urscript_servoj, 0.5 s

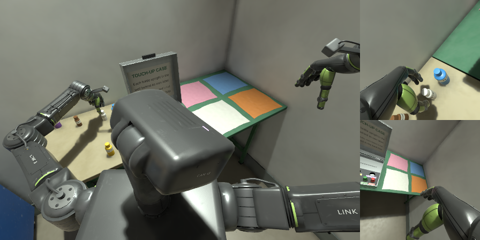R joints 24 117 20 92 116 -94 10, 315 -450 1197, 0 0 -100, 100 0 0, 96, tips 15 -12 123, 21 106 124, 4 106 125, -13 107 122, -28 104 102. L joints 91 55 -85 72 69 -64 34, 629 404 886, 0 -1 -100, -97 -22 0, 50, tips 15 -14 124, 24 -79 125, 6 -79 126, -10 -40 66, -21 -39 60. Torso joints 293. Base. Camera -129 -58 1497, 73 1 -68, 1 -100 -1
servoj([0.4206, 2.0389, 0.3447, 1.5997, 2.0306, -1.6420, 0.1803]) # right
rq_move(0) # right
set_thumb([0.015, -0.012, 0.123]) # right
set_index([0.021, 0.106, 0.124]) # right
set_middle([0.004, 0.106, 0.125]) # right
set_ring([-0.013, 0.107, 0.122]) # right
set_little([-0.028, 0.104, 0.102]) # right
servoj([1.5825, 0.9529, -1.4863, 1.2611, 1.2059, -1.1114, 0.6017]) # left
rq_move(121) # left
set_thumb([0.015, -0.014, 0.124]) # left
set_index([0.024, -0.079, 0.125]) # left
set_middle([0.006, -0.079, 0.126]) # left
set_ring([-0.010, -0.040, 0.066]) # left
set_little([-0.021, -0.039, 0.060]) # left
set_torso([0.293])
set_base([0.000, 0.000, 0.0000])

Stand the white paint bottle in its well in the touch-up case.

servoj([1.5262, 0.9652, -1.4919, 1.2835, 1.1764, -1.0602, 0.6336]) # left
rq_move(129) # left
set_thumb([0.016, -0.016, 0.124]) # left
set_index([0.024, -0.078, 0.125]) # left
set_middle([0.006, -0.078, 0.126]) # left
set_base([0.000, 0.000, -0.0002])
